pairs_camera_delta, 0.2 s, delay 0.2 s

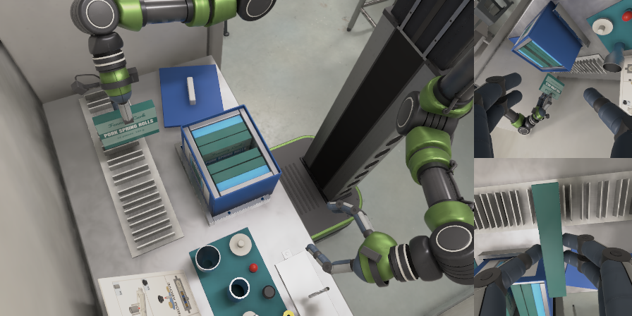R -262 -107 857, -12 45 88, -42 -83 37, 19, tips 0 -19 144, 12 17 146, -12 18 146. L 174 141 732, -62 -30 72, -50 86 -7, 74, tips 0 46 146, 12 -45 147, -12 -45 147. Base. Camera 1823, 9 -45 -89

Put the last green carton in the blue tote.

R: position x=+105 y=+0 z=-32 rotation rx=+1.2 ry=-0.4 rz=+0.3 grip=-14 thumb thumb_x=+0 thumb_y=+12 thumb_z=-5 index index_x=+0 index_y=-11 index_z=-4 middle middle_x=+0 middle_y=-9 middle_z=-3 | L: position x=+0 y=+0 z=+0 grip=+1 thumb thumb_x=+0 thumb_y=+0 thumb_z=+0 index index_x=+0 index_y=+0 index_z=+0 middle middle_x=+0 middle_y=+0 middle_z=+0 | base forward=+0 left=+0 turn_left=+0.0
